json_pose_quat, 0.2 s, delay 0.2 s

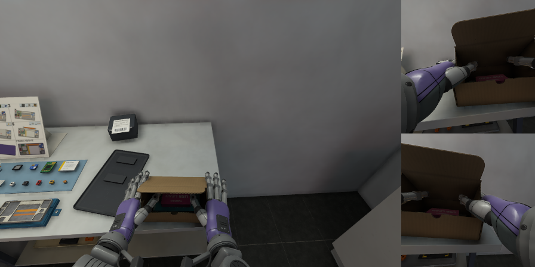R 459 4 17, 51 39 -77, 86 -28 42, 50, tips 69 87 86, 36 148 90, 6 157 97, -23 148 93. L 462 140 16, 49 -41 -77, -87 -25 -43, 51, tips 69 -87 87, 36 -149 88, 6 -157 97, -23 -148 93. Base. Camera 189 0 548, 76 0 -65, 0 -100 0
{"right": {"position": [0.459, 0.004, 0.017], "rotation": [0.011, 0.725, 0.598, 0.341], "gripper": 0.050, "thumb": [0.069, 0.087, 0.086], "index": [0.036, 0.148, 0.090], "middle": [0.006, 0.157, 0.097], "ring": [-0.023, 0.148, 0.093]}, "left": {"position": [0.462, 0.140, 0.016], "rotation": [0.007, -0.713, 0.612, -0.341], "gripper": 0.051, "thumb": [0.069, -0.087, 0.087], "index": [0.036, -0.149, 0.088], "middle": [0.006, -0.157, 0.097], "ring": [-0.023, -0.148, 0.093]}, "base": [0.000, 0.000, 0.000]}

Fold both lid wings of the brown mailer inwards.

{"right": {"position": [0.440, -0.016, 0.024], "rotation": [0.013, 0.744, 0.583, 0.326], "gripper": 0.048, "thumb": [0.069, 0.088, 0.087], "index": [0.035, 0.143, 0.096], "middle": [0.006, 0.158, 0.097]}, "left": {"position": [0.443, 0.161, 0.023], "rotation": [0.004, -0.735, 0.596, -0.322], "gripper": 0.047, "thumb": [0.068, -0.088, 0.086], "index": [0.036, -0.142, 0.098]}}
